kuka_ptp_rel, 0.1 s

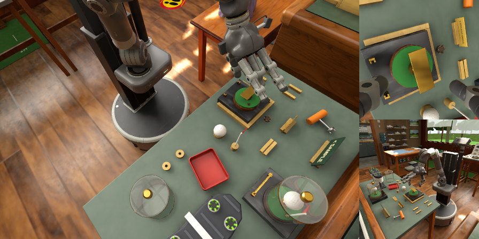R joints 56 19 81 82 -56 88 21, 640 45 992, 40 -3 -92, 84 -39 38, 83, tips 0 -54 176, 30 123 159, 0 52 178, -30 124 157. Torso joints 425. Base. Camera 787 -382 1501, -37 31 -88, 74 66 -8

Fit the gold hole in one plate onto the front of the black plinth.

PTP_REL {A1 5.34, A2 -0.53, A3 5.12, A4 2.89, A5 0.35, A6 -3.63, A7 -3.65}
GRIP(83.9)
